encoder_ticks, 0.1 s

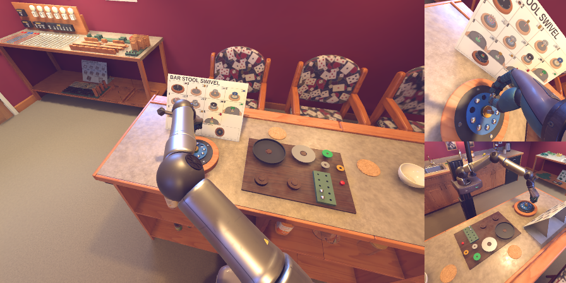R joints -60 70 -52 53 37 46 25, 639 416 118, -10 0 -100, 99 2 -10, 8, tips 15 35 124, 23 57 125, 6 59 126, -10 43 56, -22 42 50. Torso joints 888. Base. Camera 21 175 773, 67 15 -73, 22 -98 0
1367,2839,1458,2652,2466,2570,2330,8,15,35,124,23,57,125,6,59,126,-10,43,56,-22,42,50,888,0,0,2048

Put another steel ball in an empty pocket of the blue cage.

1367,2839,1458,2652,2466,2570,2330,0,15,43,122,23,55,124,6,52,123,-10,42,56,-21,42,51,888,0,0,2048
